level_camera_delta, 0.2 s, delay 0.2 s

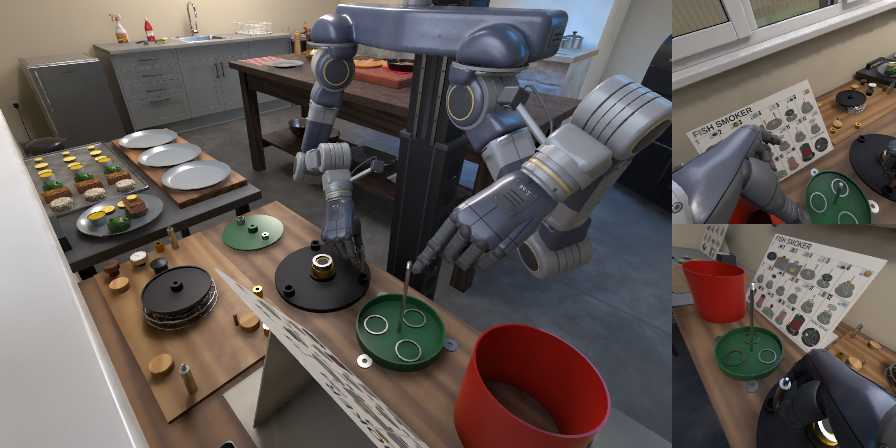R 53 502 604, 39 91 -12, -31 0 -95, 2, tips 15 36 124, 16 61 125, 7 45 63, -10 43 56, -22 42 51. L 155 300 377, -22 93 31, 82 0 58, 72, tips 15 12 123, 15 -106 124, 6 -44 75, -10 -40 66, -21 -39 60. Base. Camera 582, 0 56 83, 100 0 0

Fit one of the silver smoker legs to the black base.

R503505499498499500498t503513496i502487495m500500500r500500500l501499501 L500500500500500500499t500500500i500500500m500500500r500500500l500499500 B500500500
